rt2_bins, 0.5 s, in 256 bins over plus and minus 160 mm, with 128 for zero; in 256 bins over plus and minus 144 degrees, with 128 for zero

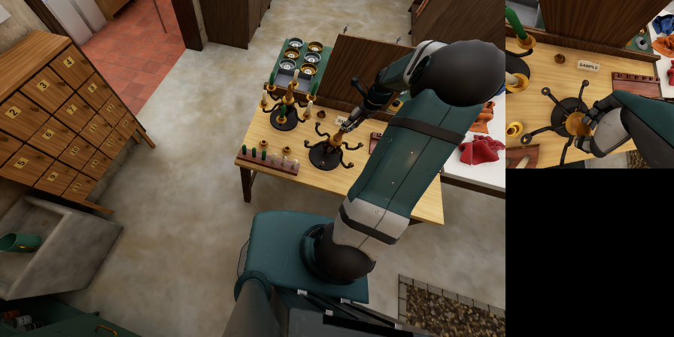R 553 -101 234, -39 46 -80, 52 -61 -60, 23, tips 16 25 125, 24 63 125, 6 63 124. Base. Camera 0 186 885, 43 7 -90, 17 -98 0

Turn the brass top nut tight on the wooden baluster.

0 127 137 128 128 128 129 234 127 129 127 128 129 128 128 128 128 128 128 128
